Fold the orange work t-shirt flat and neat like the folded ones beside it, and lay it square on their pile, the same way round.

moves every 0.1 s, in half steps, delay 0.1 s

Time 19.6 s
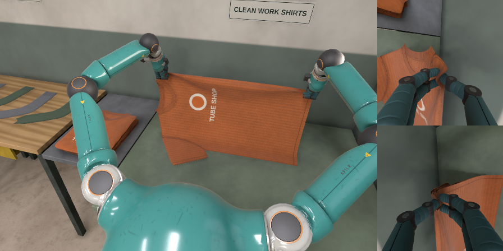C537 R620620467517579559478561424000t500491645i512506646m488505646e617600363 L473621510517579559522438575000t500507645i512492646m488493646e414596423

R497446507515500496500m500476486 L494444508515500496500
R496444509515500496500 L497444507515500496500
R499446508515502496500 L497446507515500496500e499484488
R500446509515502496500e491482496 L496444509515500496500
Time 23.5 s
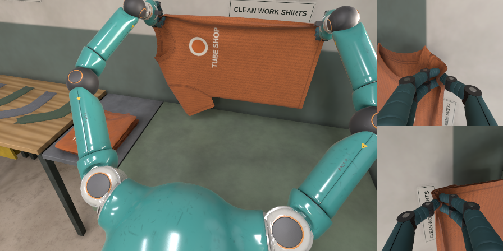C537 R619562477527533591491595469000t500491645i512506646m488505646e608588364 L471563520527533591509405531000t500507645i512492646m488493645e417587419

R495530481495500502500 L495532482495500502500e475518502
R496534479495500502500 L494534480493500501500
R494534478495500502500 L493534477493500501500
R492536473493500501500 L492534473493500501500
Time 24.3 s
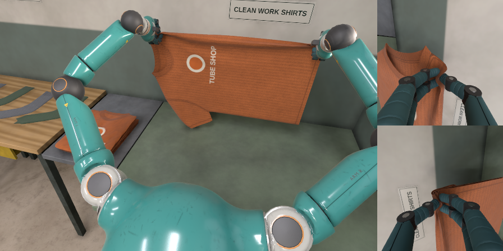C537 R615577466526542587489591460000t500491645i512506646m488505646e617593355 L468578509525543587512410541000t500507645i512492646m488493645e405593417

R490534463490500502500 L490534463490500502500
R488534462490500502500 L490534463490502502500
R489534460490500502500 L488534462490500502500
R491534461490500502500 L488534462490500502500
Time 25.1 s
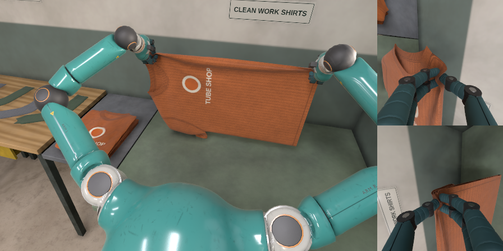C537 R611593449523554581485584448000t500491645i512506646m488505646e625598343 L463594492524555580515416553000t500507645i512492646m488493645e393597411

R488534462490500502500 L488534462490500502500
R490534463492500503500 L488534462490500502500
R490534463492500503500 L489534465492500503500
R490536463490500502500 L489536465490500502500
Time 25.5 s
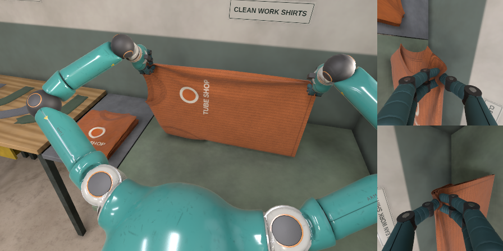C537 R608601441522560577483580443000t500491645i512506646m488505646e627600338 L461602484522560576517420558000t500506645i512492646m488493645e388600407

R489536465490500502500 L491536466490500502500
R489536465490500502500 L491536466490500502500
R491536466490500502500 L489536465490500502500
R491534466492500503500 L489534465490500502500
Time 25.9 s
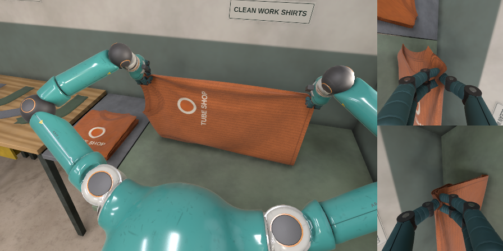C537 R606609433521565573482576437000t500491645i512506646m488505646e629603333 L458610476521566572518425563000t500506645i512492646m488493645e384603404

R491534466492500503500 L489534465492500503500
R490534467490500502500 L490534467492500503500
R491532470490500502500 L491532470493500501500
R492530473492500503500 L492530473493500501500t500470480
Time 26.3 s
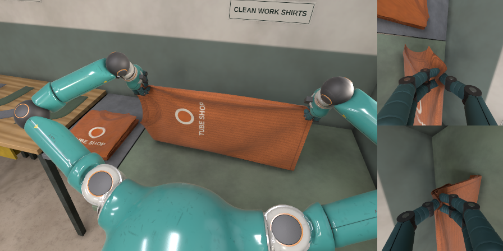C537 R604617425520570568481571433000t500491645i512506646m488505646e630605328 L456618468520571568520429568000t500506645i512492646m488493645e381605401

R492528473494500504500 L493528475493500501500
R493524475495500502500 L494524478493500501500
R494520480493500501500 L494522480493500501500
R495518482 L493518482
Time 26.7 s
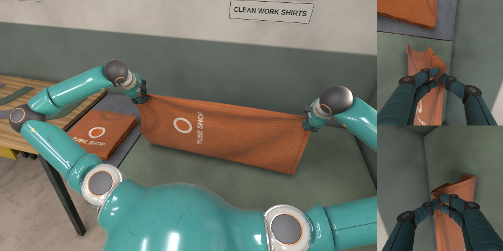C537 R602622420519573565479568430000t500491645i512506646m488505646e631607324 L455624463519574565520432571000t500506645i512492646m488493645e378607399

R496516485496500500500 L494516484496500500500
R497514488 L497512488496500500500
R499508493497500501500 L499508493497500501500
hold
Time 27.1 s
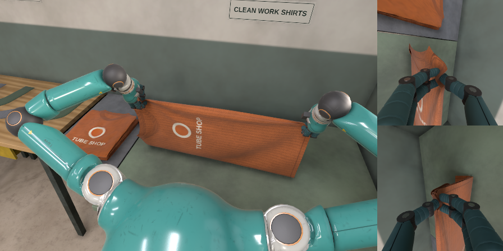C537 R601626416519576563479565427000t500491645i512506646m488505646e631608322 L453628459519576562521435573000t500506645i512492646m488493645e377608397

hold
R500500500
hold
hold
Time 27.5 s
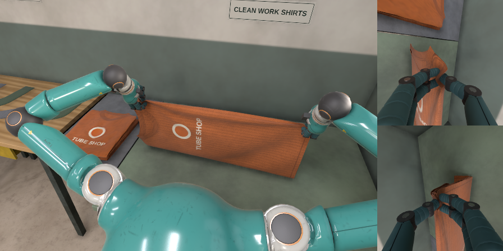C537 R601627415518576562479565427000t500491645i512506646m488505646e631608322 L453628458518577562521436574000t500506645i512492646m488493645e377608397

hold
hold
hold
hold
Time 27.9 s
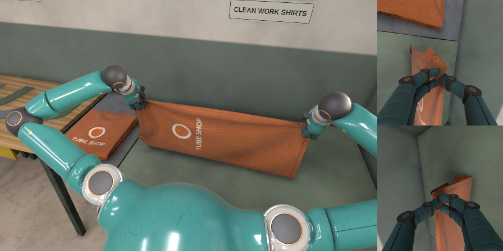C537 R601627415518576562479565427000t500491645i512506646m488505646e631608322 L453628458518577562521436574000t500506645i512492646m488493645e377608397

hold
hold
hold
hold
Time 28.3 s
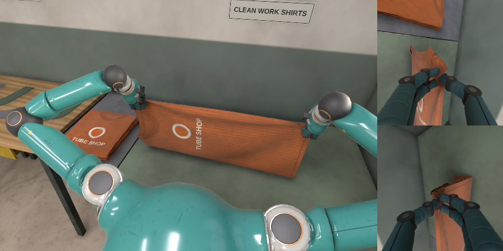C537 R601627415518576562479565427000t500491645i512506646m488505646e631608322 L453628458518577562521436574000t500506645i512492646m488493645e377608397

hold
R501500503 L501500503 B499500500
R502500505 L502500505 B497500500
R503500508 L501500507 B495500500
R505498509 L502498510 B494500500
R504498511 L503498512 B493501500
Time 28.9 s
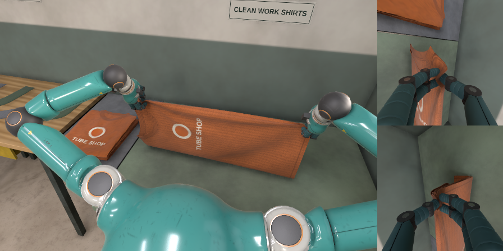C537 R601627415518576562479564427000t500491645i512506646m488505646e631608322 L453628458518577562521436574000t500506645i512492646m488493645e377608396

R506500516 L504500515 B492501500
R505500518 L505502518 B491501500
R507500518 L507500518 B490500500
R509500519 L506498520 B489500500
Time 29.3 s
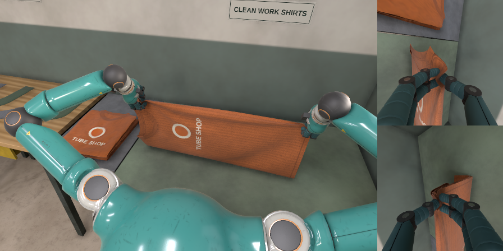C537 R601627415518576562479565427000t500491645i512506646m488505646e629608321 L453628458518577562521436574000t500506645i512492646m488493645e377607395

R510500522e498492510 L507498523 B488501500
R509500524e497490512 L509500524 B487501500
R507498525e496492514 L507500525 B486501500
R510500526 L508500526 B485501500
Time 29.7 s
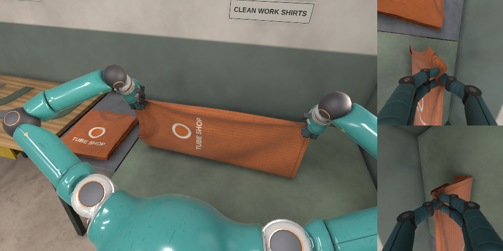C537 R601627415518576562479564427000t500491645i512506646m488505646e627606318 L453628458518577562521436574000t500506645i512492646m488493645e378606393

R512498527 L510500528 B485501500
R511498529 L511498531 B485501500
R511500531 L511500531e516490514 B484501500
R511502531 L509500530 B483500500
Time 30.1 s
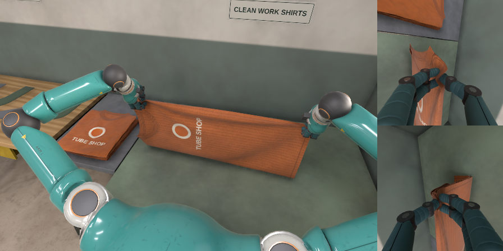C537 R601627415518576562479565427000t500491645i512506646m488505646e624605316 L453628458519577562521436574000t500506645i512492646m488493645e379606390

R511500529 L510498528 B483500500
R511500529 L511500529 B484501500
R511500531 L511500531 B484501500
R511500531 L508500532 B484501500
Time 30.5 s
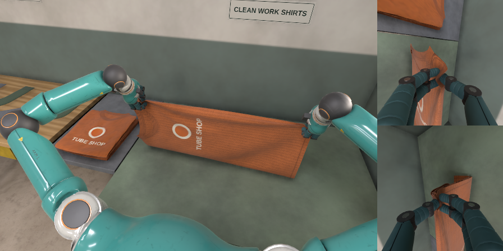C537 R601627415518576562479565427000t500491645i512506646m488505646e621604314 L453628458518577562521436574000t500506645i512492646m488493645e380604387

R512498527 L510500528 B484501500
R512498527 L510500526 B484501500
R510500528 L510500528 B485501500
R508500526 L510500528 B486501500
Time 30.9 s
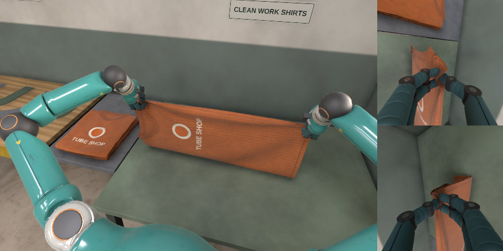C537 R601627415518576562479564427000t500491645i512506646m488505646e617604312 L453628458519577561521436574000t500506645i512492646m488493645e381604384

R508500526 L508500526 B487501500
R509500524 L507500523 B487501500
R508500521 L507498523 B488500500
R509500519 L506498520 B489500500
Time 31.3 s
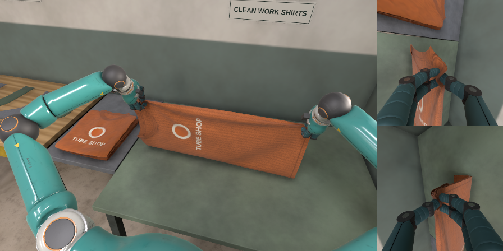C537 R601627415518576562479565427000t500491645i512506646m488505646e614603311 L453628458519577561521436574000t500506645i512492646m488493645e383604381

R509502519 L507500518 B490501501
R505500518 L504502517 B491501500
R503498514 L503500514 B492500500
R504500511 L504498511 B494500500
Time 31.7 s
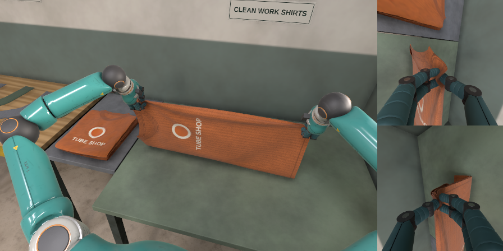C537 R600627415518576562479565427000t500491645i512506646m488505646e611603310 L453628458519577562521436574000t500506645i512492646m488493645e384604379

R508500508 L505500509 B495500500
R503500508 L500502509 B496500500
R500500504 L500500504
hold
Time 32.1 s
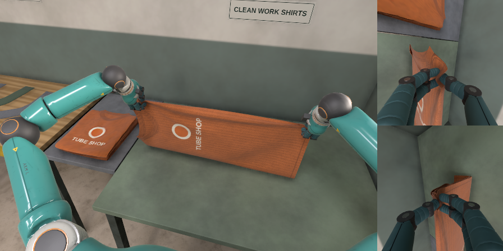C537 R600627415518576562479565427000t500491645i512506646m488505646e610603309 L453628458519577562521436574000t500506645i512492646m488493645e385604378

hold
hold
hold
hold
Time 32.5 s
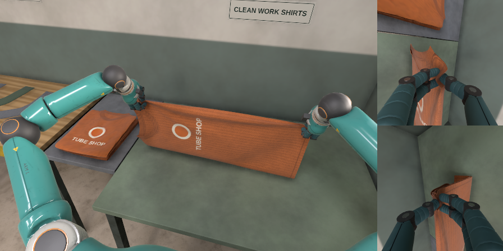C537 R601627415518576562479565427000t500491645i512506646m488505646e610603310 L453628458519577562521436574000t500506645i512492646m488493645e385604378

R500500500
R499502497 L499502497
R497506492 L497508492
R497512488 L495512487
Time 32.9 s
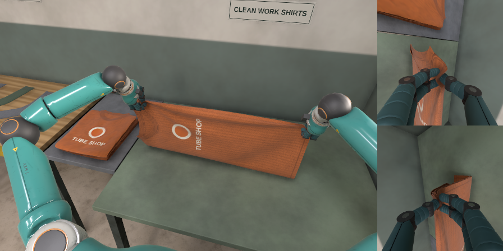C537 R600628415518576562479565427000t500491645i512506646m488505646e610603309 L453629457519576562521436574000t500506645i512492646m488493645e385604378

R496516483 L494514484
R495518481497500501500 L495516482497500501500
R494520480 L494520480
R493522477497500501500 L491522476
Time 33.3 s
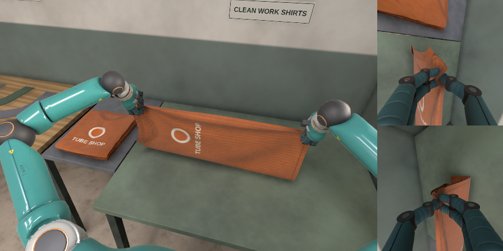C537 R600631411518577562479564426000t500491645i512506646m488505646e611604306 L452632454518577561521436574000t500506645i512492646m488493645e382605376

R492524473 L490524472497500501500
R491526470497500501500 L491528470
R490530467 L489530469497500501500
R490532467497500501500 L489532469
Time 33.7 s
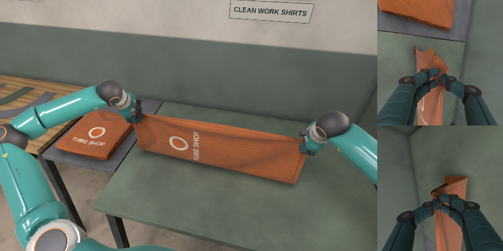C537 R598636406518578560478563425000t500491645i512506646m488505646e613606302 L450637448518578560521437575000t500506645i512492646m488493645e378606373

R490530467497500501500 L490530467497500501500
R490530467497500501500 L488532467
R492530468497500501500 L490532467496500500500
R491532466497500501500 L490532467
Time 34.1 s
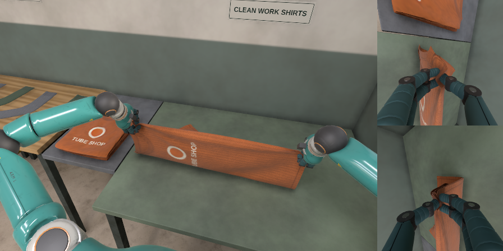C537 R595644397517579559478562424000t500491645i512506646m488505646e615608296 L448645440517579559522439576000t500506645i512492646m488493645e373608370

R491532466497500501500 L490530467497500501500
R490532467496500500500 L490530467497500501500
R490532467 L490532467497500501500
R492530468497500501500 L490532467497500501500
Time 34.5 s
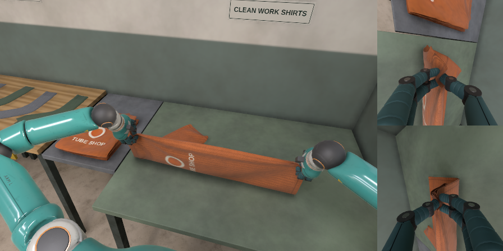C537 R593651390517580557478560423000t500491645i512506646m488505646e617610291 L446652433517580557522440577000t500506645i512492646m488493645e369610366

R490530467497500503500 L490532467497500501500
R490532467495500502500 L490532467496500500500
R490532467 L490532467495500502500
R492532468496500500500 L489530469495500502500
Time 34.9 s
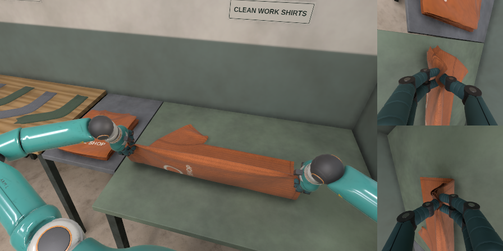C537 R591658383516582555477558422000t500491645i512506646m488505646e617612285 L443659425516582555523442579000t500506645i512492646m488493645e366612363

R492532468495500502500 L489530469496500500500
R490532467495500502500 L490532467496500500500
R490532467495500502500 L490532467495500502500
R492530468 L492532468495500502500
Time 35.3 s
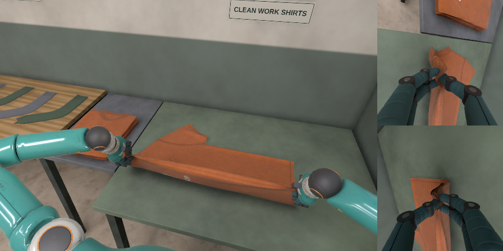C537 R589666376515584553477555420000t500491645i512506646m488505646e618613281 L441666418515584553523445580000t500506645i512492646m488493645e363613360

R491528470496500500500 L491530470
R491528470496500500500 L490528472496500500500
R493524475497500501500 L493526477
R494522478497500501500 L494522478497500501500
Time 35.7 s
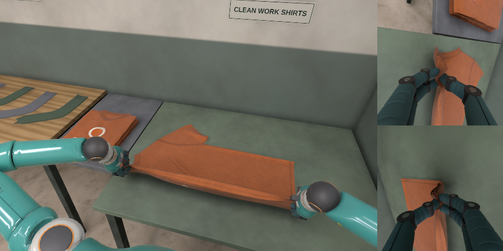C537 R587671370515585551477553418000t500491645i512506646m488505646e618614277 L439672412515585550524448582000t500506645i512492646m488493645e361614357

R494520480497500503500 L494518480497500501500
R495516482497500501500 L495516482497500501500
R496514485497500501500 L495514487497500501500
R499510488 L498512490497500501500
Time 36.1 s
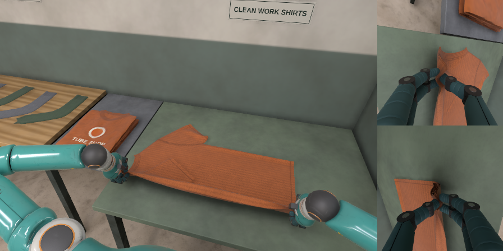C537 R586676365514586549476551417000t500491645i512506646m488505646e618615274 L438677407514586549524449583000t500506645i512492646m488493645e360615355

hold
R500502500
hold
R500500500
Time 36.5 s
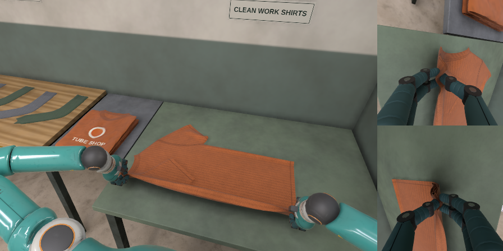C537 R586677364513586548476550417000t500491645i512506646m488505646e618615273 L438678406514587548524450583000t500506645i512492646m488493645e360615355

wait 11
L498500499
hold
Le497506503
hold
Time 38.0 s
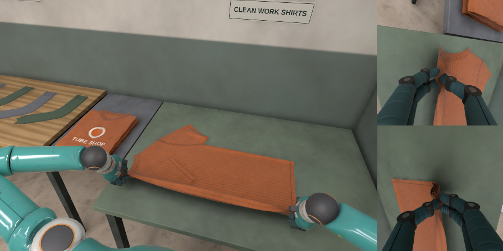C537 R586677364513586548476550417000t500491645i512506646m488505646e618615273 L438678406514587548524450583000t500506645i512492646m488493645e360615355

hold
hold
hold
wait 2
Le497506501
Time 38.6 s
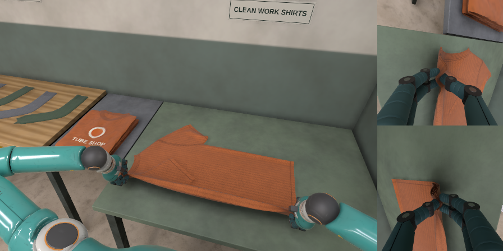C537 R586677364513586548476550417000t500491645i512506646m488505646e618615273 L438678406514587548524450583000t500506645i512492646m488493645e360616355

hold
hold
hold
hold
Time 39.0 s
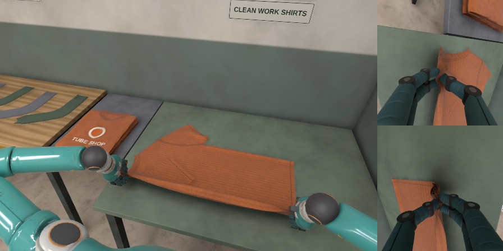C537 R585677364513586548476550417000t500491645i512506646m488505646e618615273 L438678406514587548524450583000t500506645i512492646m488493645e359616355

hold
Le497506501
hold
hold
hold
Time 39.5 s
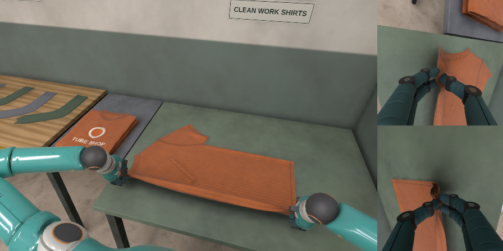C537 R586677364513586548476550417000t500491645i512506646m488505646e618615273 L438678406514587548524450583000t500506645i512492646m488493645e359617355

hold
Le499510502
hold
hold
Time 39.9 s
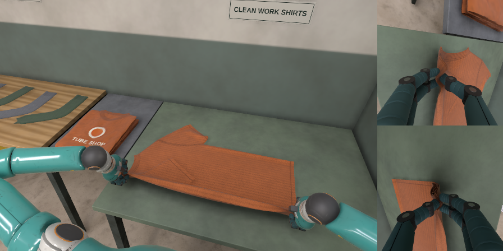C537 R586677364513586548476550417000t500491645i512506646m488505646e618615273 L438678406514587548524450583000t500506645i512492646m488493645e359618355

hold
hold
hold
Le498506499
hold
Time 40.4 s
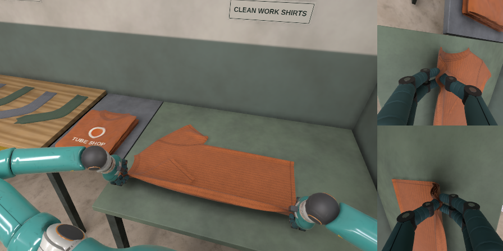C537 R586677364513586548476550417000t500491645i512506646m488505646e618615273 L438678406514587548524450583000t500506645i512492646m488493645e359618356

hold
Le499510502
L500500500
hold
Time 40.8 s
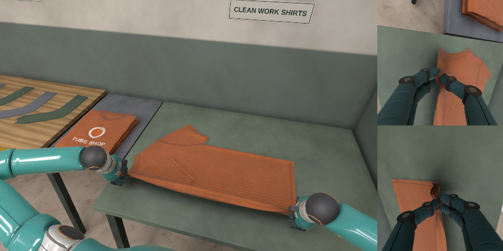C537 R585677364513586548476550417000t500492645i512506646m488505646e618615273 L438678406514587548524450583000t500506645i512492646m488493645e359620356

Le497508501
hold
hold
hold
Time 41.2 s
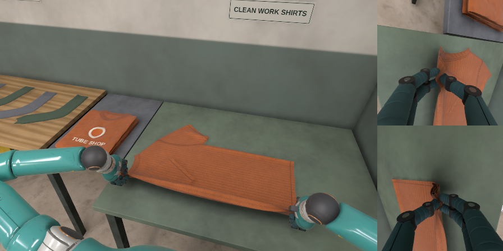C537 R586677364513586548476550417000t500492645i512506646m488505646e618615273 L438678406514587548524450583000t500506645i512492646m488493645e359622356

hold
hold
Re496492500
hold
R500502500498500499500
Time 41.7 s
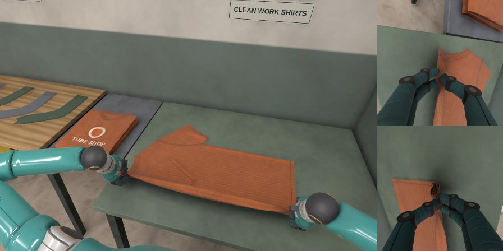C537 R586677364514586548476550417000t500492645i512506646m488505646e617615273 L438678406514587548524450583000t500506645i512492646m488493645e359622356

hold
Re495490498
hold
hold
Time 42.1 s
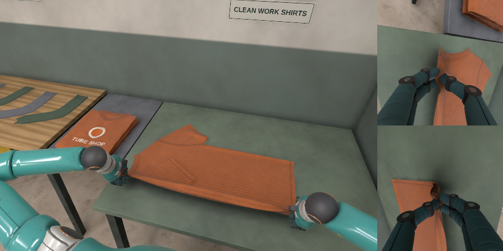C537 R586677364514587548476550417000t500492645i512506646m488505646e617614274 L438678406514587548524450583000t500506645i512492646m488493645e359622356

hold
Re496490498
hold
Re494486499
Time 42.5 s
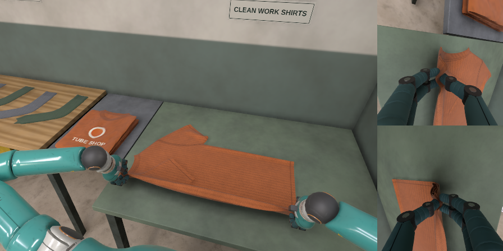C537 R586677364514587548476550417000t500492645i512506646m488505646e617612274 L438678406514587548524450583000t500506645i512492646m488493645e359622356

hold
R501500498e494484499
Re490478498
Re489476500
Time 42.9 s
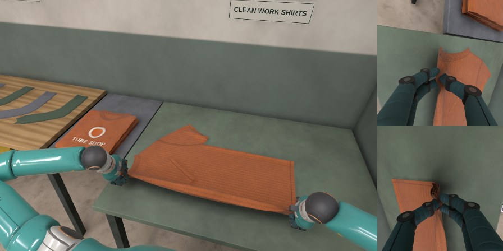C537 R586677364514587548476550417000t500492645i512506646m488505646e615610273 L438678406514587548524450583000t500506645i512492646m488493645e359622356

Re485468500
Re480458502
Re472448505
R499502497e472452505 L499502497
